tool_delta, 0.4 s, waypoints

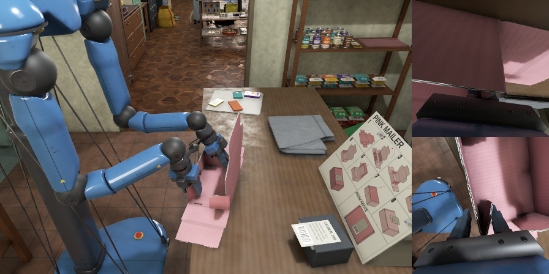R -64 738 752, 20 96 20, 94 -14 -30, 44. L 75 747 901, 54 83 -14, 26 0 97, 6. Base. Camera 1571, -1 56 83, 100 2 0

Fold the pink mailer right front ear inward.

R505509440501514459499 L501501501500499500494 B500500500
